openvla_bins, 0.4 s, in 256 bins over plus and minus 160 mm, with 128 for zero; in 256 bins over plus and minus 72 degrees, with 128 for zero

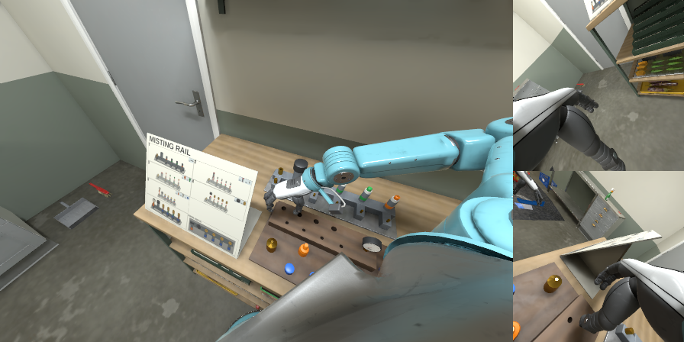R 84 118 533, 0 70 71, -97 -16 16, 61, tips 15 9 124, 24 85 125, 6 85 125. L -399 615 357, 0 70 71, 50 62 -61, 96, tips 15 12 123, 21 -106 124, 4 -106 125. Base. Head -30 46. Camera 1439, 0 -70 -71

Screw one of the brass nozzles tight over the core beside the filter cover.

113 162 115 128 90 90 160 128 128 128 128 128 128 128 128 128 128 128 128 128 128 128 255 128 128 128 128 128 128 128 128 128 128 128 128 128 128
